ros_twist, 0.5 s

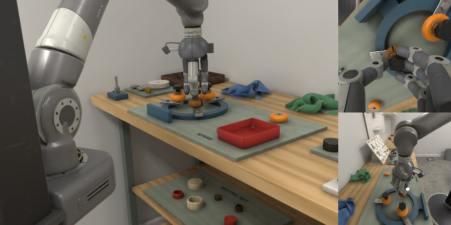R 678 -68 104, 0 0 -100, 96 29 0, 27, tips 0 -22 175, 30 12 175, 0 28 179, -30 12 175. Base. Camera -459 -531 390, 86 43 -28, 43 -90 -6

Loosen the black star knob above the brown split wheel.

twist: {linear: {x: 0.003, y: -0.002, z: 0.001}, angular: {x: 0.02, y: 0.00, z: 1.94}}
gripper: {position: 0.012}
thumb: {thumb_x: 0.000, thumb_y: 0.004, thumb_z: 0.000}
index: {index_x: 0.000, index_y: -0.002, index_z: 0.000}
middle: {middle_x: 0.000, middle_y: -0.002, middle_z: 0.000}
ring: {ring_x: 0.000, ring_y: -0.002, ring_z: 0.000}
cmd_vel: {linear: {x: 0.000, y: 0.000}, angular: {z: -0.002}}
